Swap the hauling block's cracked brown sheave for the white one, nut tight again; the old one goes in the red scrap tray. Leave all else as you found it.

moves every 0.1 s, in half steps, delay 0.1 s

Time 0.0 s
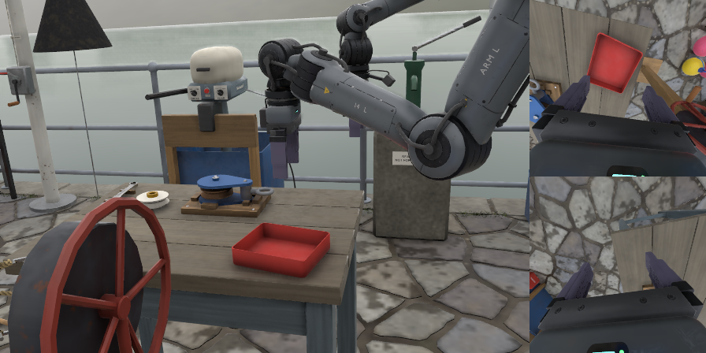C517 R558579598500600500473500404094e622481616 L504572498500600500473500404094e562546436

hold
B503496501
B512487504
B522476507
B531467510
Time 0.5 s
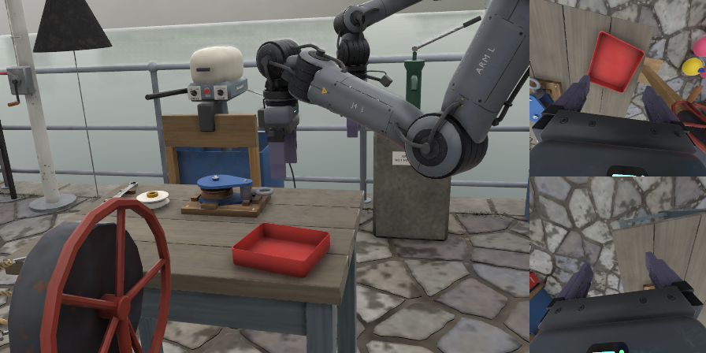C517 R555579601500600500474500404094e620481619 L502572501500600500474500404094e561546438

B536462512
B536461512
B532465510
B524474508
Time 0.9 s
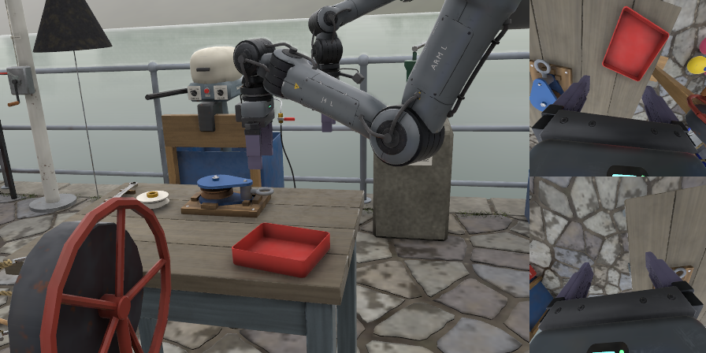C517 R539578620500600500477500403094e605481638 L490572518500600500477500403094e552546455

B513485505
hold
hold
hold
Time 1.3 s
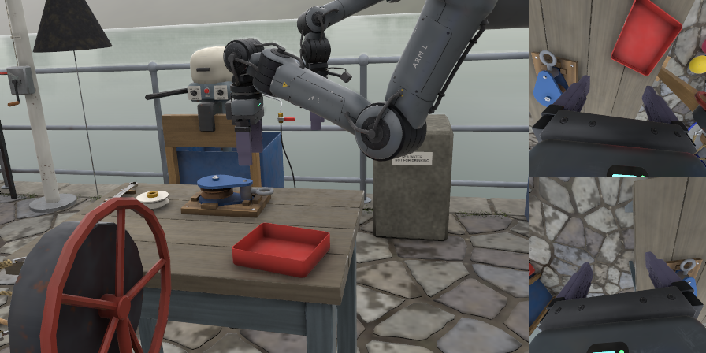C517 R534578626500600500478500402094e597481648 L486572523500600500478500402094e547546464

hold
hold
hold
hold
R496500499
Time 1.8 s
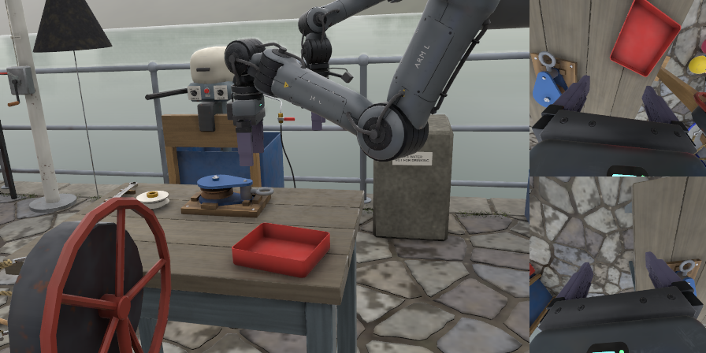C517 R535579625500600500478500402094e598481647 L486572523500600500478500402094e548546463

R482500499501496504500
R463500495501492508500
R444498492502490512500
R423496487502486516500e469522492
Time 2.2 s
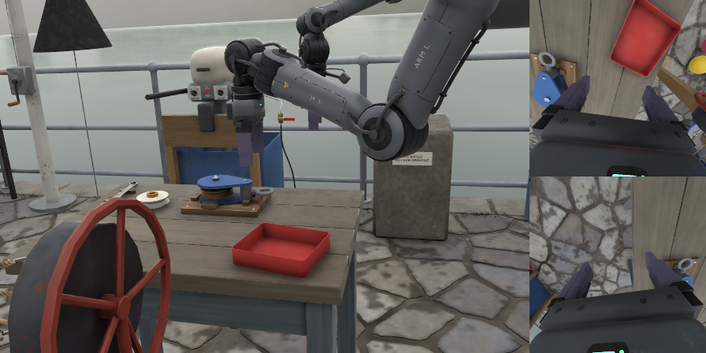C517 R530579625497600500481500402094e596481647 L486572523500600500478500402094e548546463

R404494481503482520500e462528489
R391494473503480524500e456532486
R378490469504480526500e451534483
R369486462504480528500e446542475
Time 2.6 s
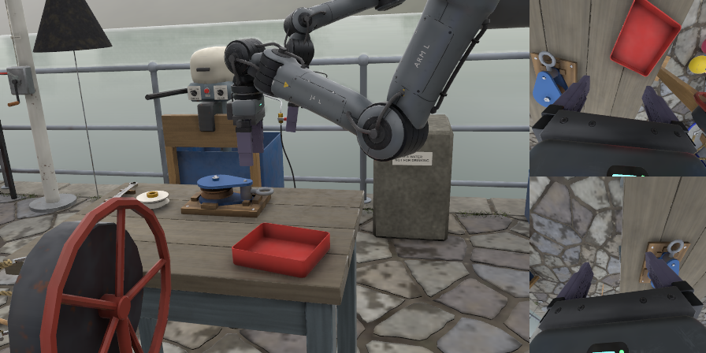C517 R510577621482598501494500400094e588487645 L486572523500600500478500402094e548546463

R360480453505480532500e445548469
R361478447505482532500e444554464
R363476447505486532500e443558456
R367478446502490530500e448562449
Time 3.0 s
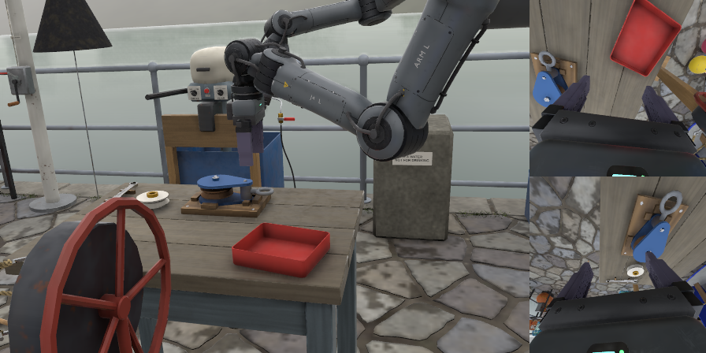C517 R480574611461592500509503400094e575497638 L486572523500600500478500402094e548546463

R377482447502494526500e451566440
R392492451501498522500e456568434
R409504455501502518500e463570426
R428518460500506512500e471568421
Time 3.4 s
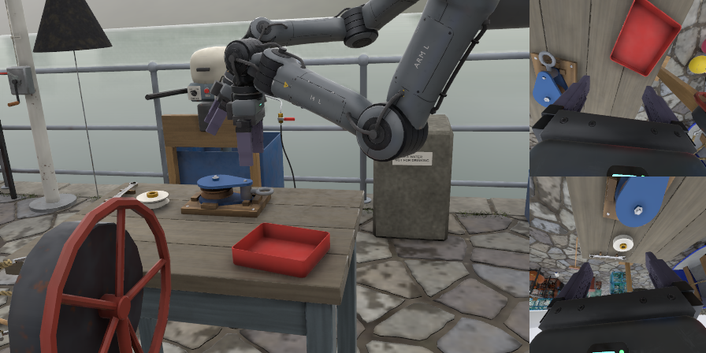C517 R453570599445583498513507401094e563511625 L486572523500600500478500402094e548546463

R444532464499510504500e474564415
R457538466496512499500e477558410
R467538464495516495500e477550410
R476534461495520491500e477538410
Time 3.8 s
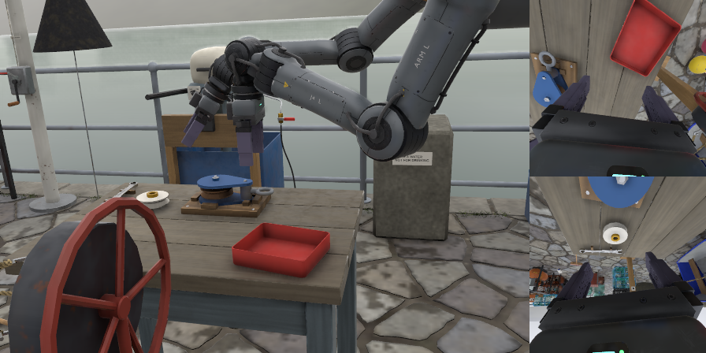C517 R440576591441581500507505400094e556525606 L486572523500600500478500402094e548546463

R487530464492526485500e475528413
R499526478485544478500e476516417
R516520502478568475500e480510428
R533512521474584473500e484502448
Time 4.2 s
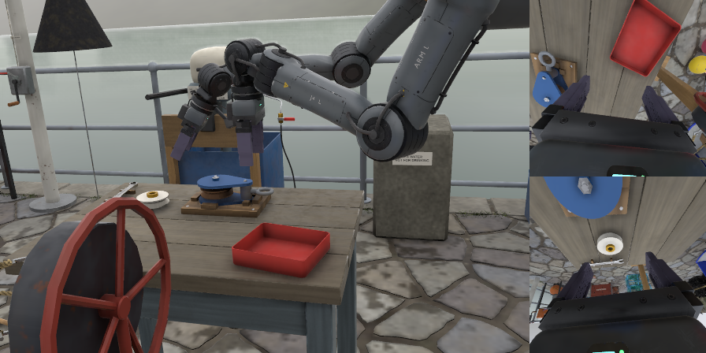C517 R437583584452588505484497401094e551531587 L486572523500600500478500402094e548546463

R545506532474592473500e487498464
R549502529474590475500
R549500519476582475500
R546500510480572477500
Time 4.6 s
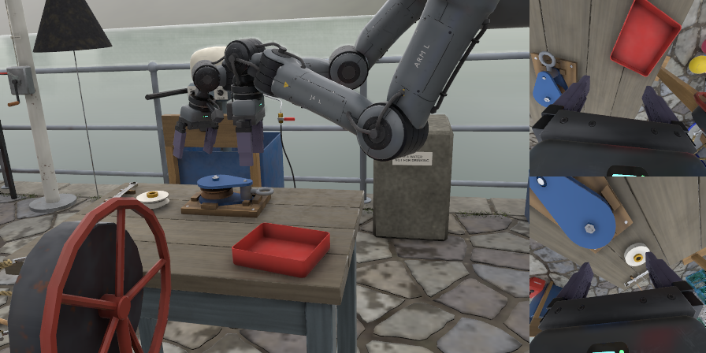C517 R445585589477597510426489434094e548532577 L486572523500600500478500402094e548546463

R539498503485560480500
R534498497488546484500
R526500496490534487500
R516500498493522491500
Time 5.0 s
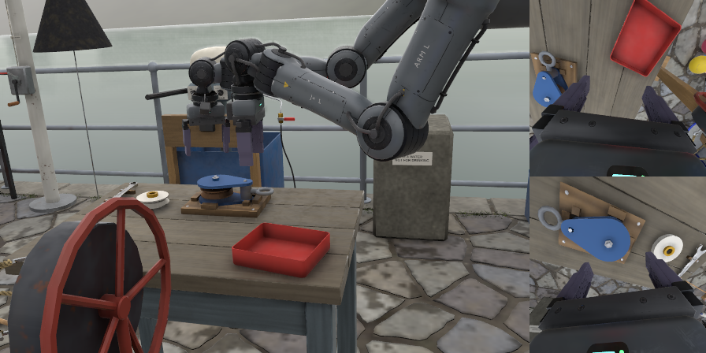C517 R455585590496600503403496476094e547531574 L486572523500600500478500402094e548546463

R508498499497510494500
hold
hold
hold
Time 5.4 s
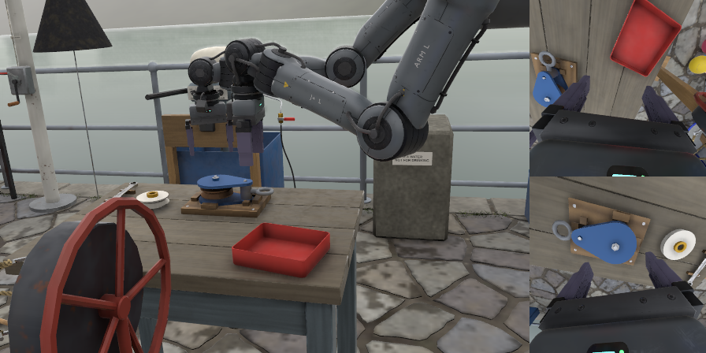C517 R457585590500600500401500487094e546530573 L486572523500600500478500402094e548546463

R498504500 L500504500
R498516500e500518500 L500516500e500516500
R500526500e502532500 L500526500e498530500
R502526500e502530500 L502524500e498528500
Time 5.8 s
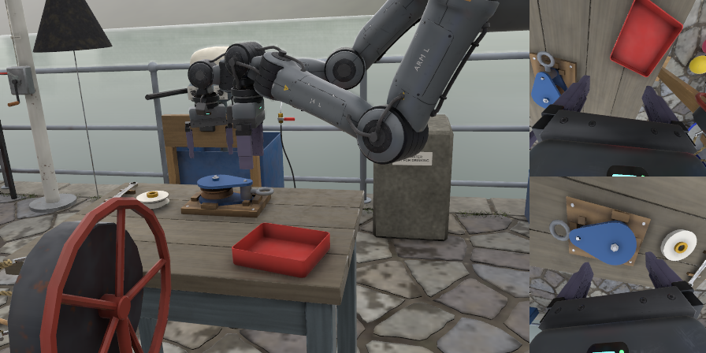C517 R457587590500600500401500486094e546531574 L486575523500600500478500402094e548547463

R500512500e502514500 L500512500e500514500
Re502504500
hold
hold
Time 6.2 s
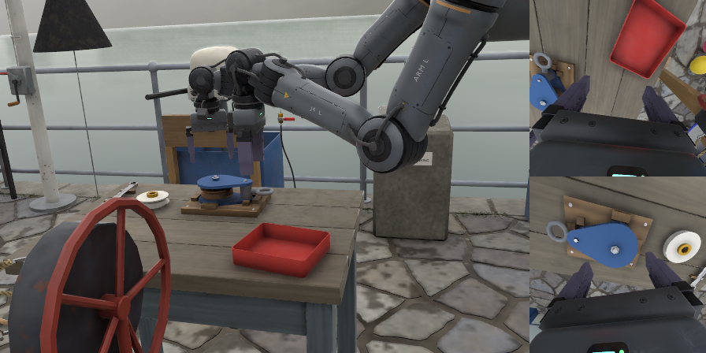C517 R457590590500600500401500486094e546536574 L486577523500600500478500402094e548551463

R500506498500520500460
R502510498500544500460
R501512496500566502460
R503516495500584502500
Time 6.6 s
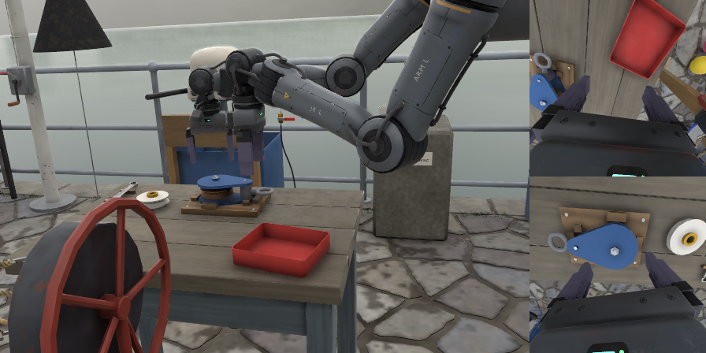C517 R457591589500600500400500509094e546536573 L486577523500600500478500402094e548551463

R503520495500592500500
R501520496500594500460
R501518496500592500461
R503516495500588500500e492494489
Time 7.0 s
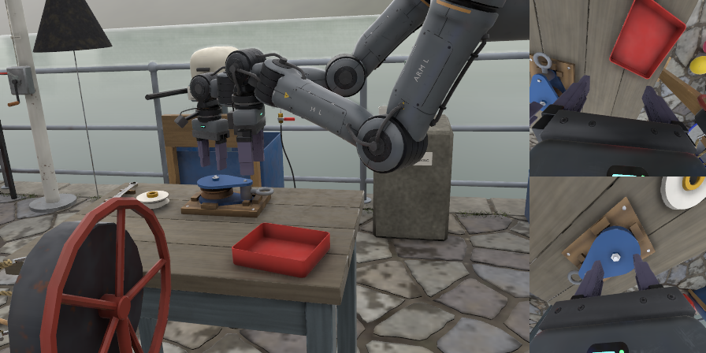C517 R458595588500600500430500572054e545535570 L486577523500600500478500402094e548551463

R504514497500576500500e493494491
R502514500500558500500e493492491
R500516498500532500500
R500522498
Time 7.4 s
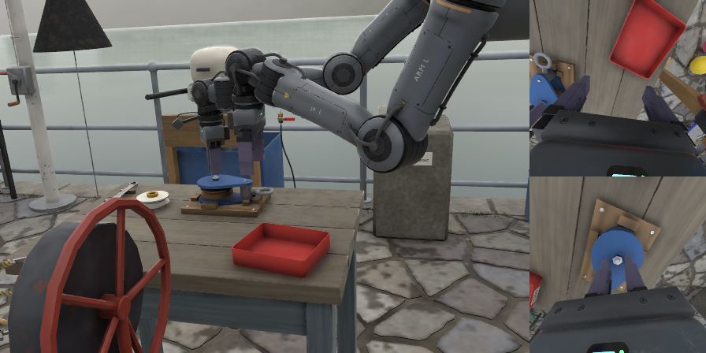C517 R458599588499600500475500597027e543534568 L486577523500600500478500402094e548551463

R502526500
R500522500500498500473
hold
R498502500
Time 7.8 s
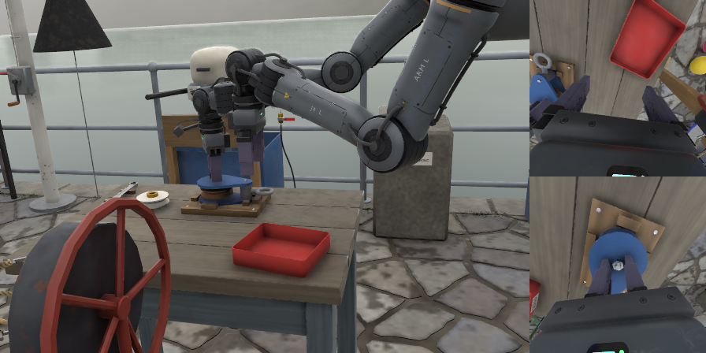C517 R458604588500600500476500597027e542533567 L486577523500600500478500402094e548551463

hold
hold
hold
R500500500500496500500
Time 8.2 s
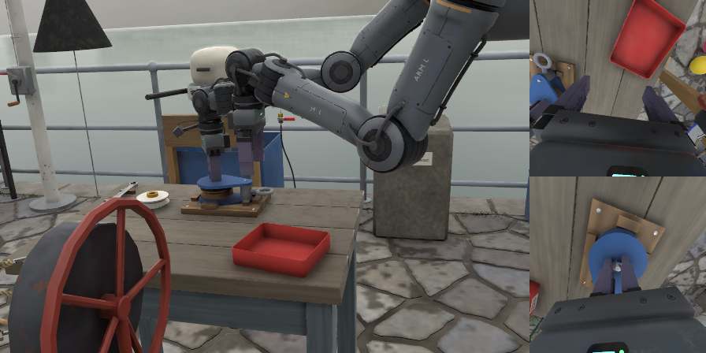C517 R458604588500600500476500597016e542532567 L486577523500600500478500402094e548551463

R500500500500474500500
R500500500500448500500
R500500500500436500500
R500500500500440500500
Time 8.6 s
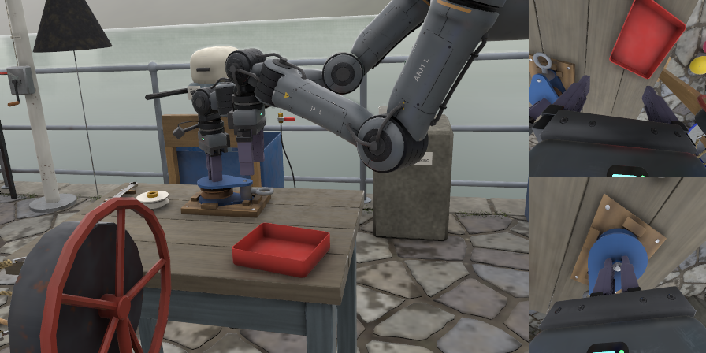C517 R458604588500600500452500588016e543533568 L486577523500600500478500402094e548551463

R500500500500464500500
hold
hold
R500500502500454500500
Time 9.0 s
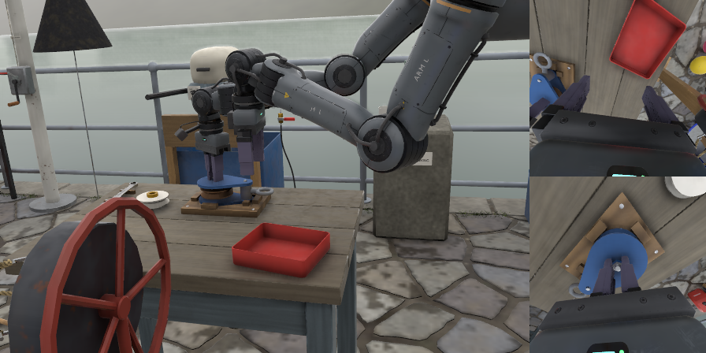C517 R458604588500600500433500575016e545535569 L486577523500600500478500402094e548551463

R500500502502408500500
R500500502502392500500
R500500502500390500500
R500500502500390500500
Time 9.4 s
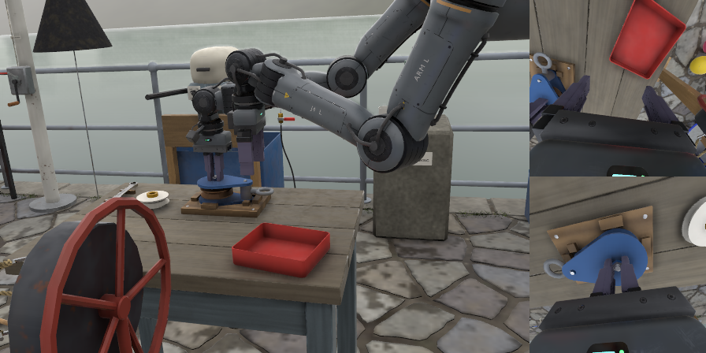C517 R458604587500600500402500519016e546536571 L486577523500600500478500402094e548551463

R498500502500390502500
R498500502500390502500
R498500502500390502500
R498500502502390500500e488482528
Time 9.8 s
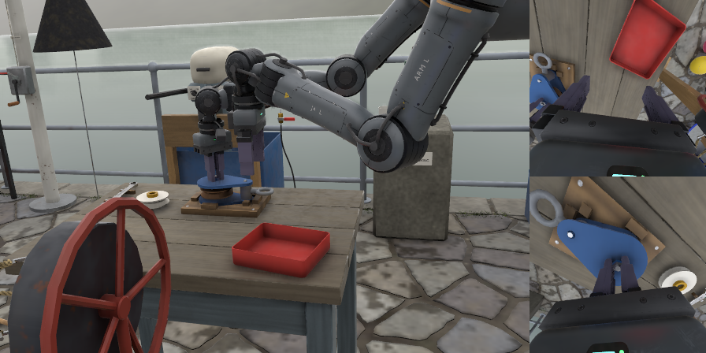C517 R458604587500600500420500440016e547536575 L486577523500600500478500402094e548551463

R498500500502390502500
R498500500500390502500
R498500500500390500500
R498500500500390500500
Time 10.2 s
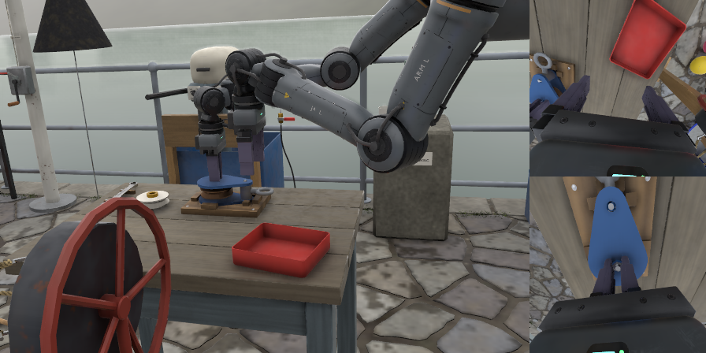C517 R459604588500600500492500400016e544532580 L486577523500600500478500402094e548551463

R498500500502390500500
R498500500502390502500
R498500498500390502500
R498498498500390500500
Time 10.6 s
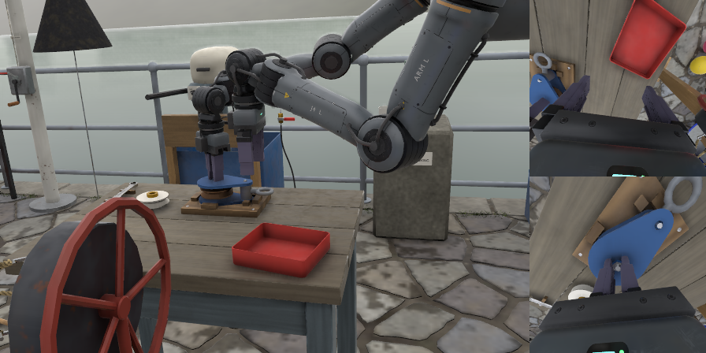C517 R458604588500600500569500427016e539525585 L486577523500600500478500402094e548551463

R498498498500390500500
R498500498500392500500
R498500498500392500500
R500498498500392502500
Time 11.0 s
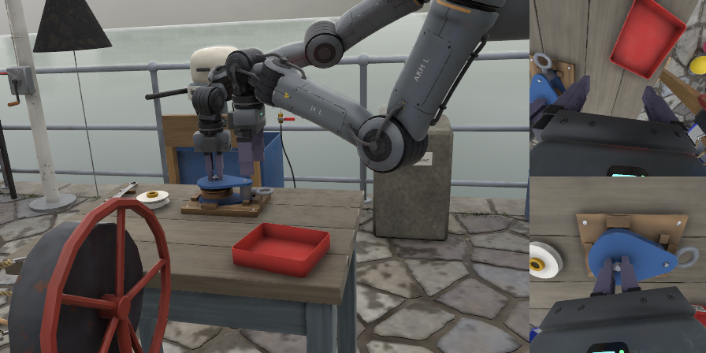C517 R458603588500600500600500503016e535517587 L486577523500600500478500402094e548551463

R500498498500392502500
R500500498500390500500
R500500500500390500500
R500500500500392500500
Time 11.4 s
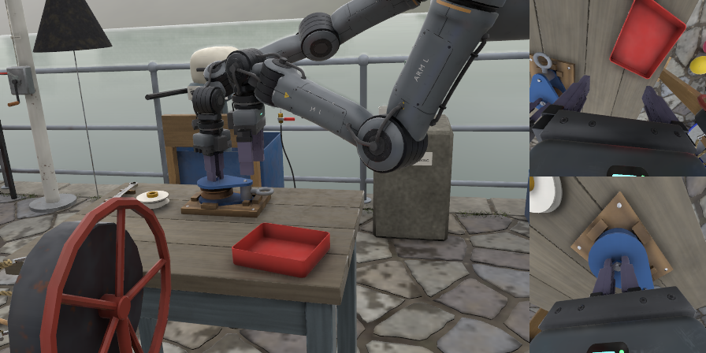C517 R458603588500600500565500576016e532512587 L486577523500600500478500402094e548551463

R500500500502398500511
R500500500502436500500
hold
R500500500500498500500
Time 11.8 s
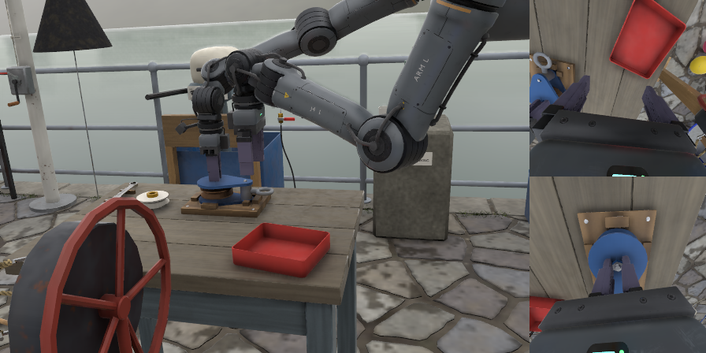C517 R458603588500600500512500599025e530509585 L486577523500600500478500402094e548551463

R500498500500508500500
R500500500500548500500
R500500500500588500500
R500500500500606500500
